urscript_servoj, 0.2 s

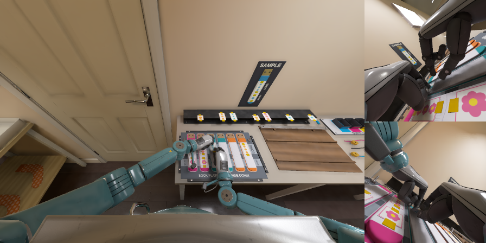R joints 8 35 -68 98 103 69 -61, 403 -173 36, 76 0 -65, 64 -12 76, 0, tips 15 35 124, 17 55 125, 7 44 67. L joints 31 -2 -60 55 -61 10 83, 456 -164 17, 30 -52 -80, -40 69 -60, 0, tips 21 -44 80, 16 -52 126, 6 -44 75. Torso joints 425. Base. Head 0 50. Camera 110 1 627, 64 0 -77, 0 -100 0
servoj([0.1396, 0.6161, -1.1943, 1.7023, 1.7983, 1.1972, -1.0687]) # right
rq_move(255) # right
set_thumb([0.015, 0.035, 0.124]) # right
set_index([0.017, 0.055, 0.125]) # right
set_middle([0.007, 0.044, 0.067]) # right
servoj([0.5471, -0.0342, -1.0517, 0.9519, -1.0687, 0.1776, 1.4497]) # left
rq_move(255) # left
set_thumb([0.021, -0.044, 0.080]) # left
set_index([0.016, -0.052, 0.126]) # left
set_middle([0.006, -0.044, 0.075]) # left
set_torso([0.425])
set_base([0.000, 0.000, 0.0000])
set_head([0.0014, 0.8724])

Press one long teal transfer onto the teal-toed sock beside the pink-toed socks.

servoj([0.1343, 0.6210, -1.1944, 1.7147, 1.7978, 1.2007, -1.0732]) # right
rq_move(230) # right
set_thumb([0.015, 0.027, 0.123]) # right
set_index([0.016, 0.061, 0.126]) # right
set_middle([0.007, 0.044, 0.073]) # right
servoj([0.5433, -0.0462, -1.0411, 0.9229, -1.0711, 0.1839, 1.4340]) # left
set_index([0.017, -0.046, 0.124]) # left
set_middle([0.006, -0.044, 0.074]) # left
set_base([0.000, 0.000, 0.0001])
set_head([0.0001, 0.8711])
